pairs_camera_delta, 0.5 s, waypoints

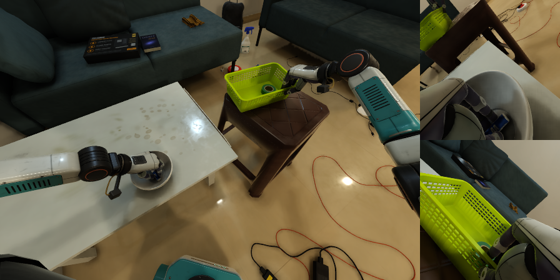R 299 -196 614, -14 38 91, -57 -79 24, 0, tips 15 41 122, 21 57 122, 4 53 124, -12 50 120, -28 52 107. L -209 132 594, 0 55 84, -85 45 -29, 12, tips 15 -34 122, 21 -62 123, 4 -60 123, -12 -56 119, -28 -58 107. Camera 593, 0 -55 -84

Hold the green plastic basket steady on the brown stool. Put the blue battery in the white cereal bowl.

R: position x=+0 y=+0 z=+0 grip=+29 thumb thumb_x=+0 thumb_y=-16 thumb_z=+0 index index_x=+0 index_y=+20 index_z=+2 middle middle_x=+0 middle_y=+14 middle_z=+0 ring ring_x=+0 ring_y=+18 ring_z=+0 little little_x=+0 little_y=+19 little_z=+2 | L: position x=+0 y=+0 z=+0 grip=+26 thumb thumb_x=+0 thumb_y=+15 thumb_z=+0 index index_x=+0 index_y=-13 index_z=+0 middle middle_x=+0 middle_y=-12 middle_z=+0 ring ring_x=+0 ring_y=-13 ring_z=+0 little little_x=+0 little_y=-15 little_z=+0
